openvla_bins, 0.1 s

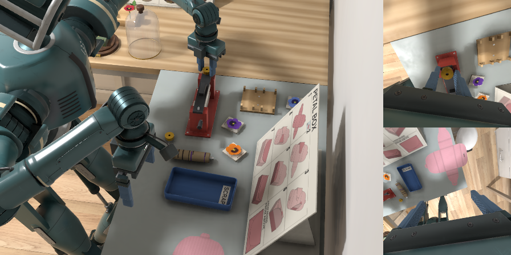R -109 107 1193, 3 69 73, -31 70 -65, 110. L 48 -183 1808, 3 68 73, 80 42 -43, 34. Base. Camera 1305, -3 -69 -73

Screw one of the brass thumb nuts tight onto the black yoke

128 128 128 128 128 128 255 128 128 128 126 98 95 78 128 128 128
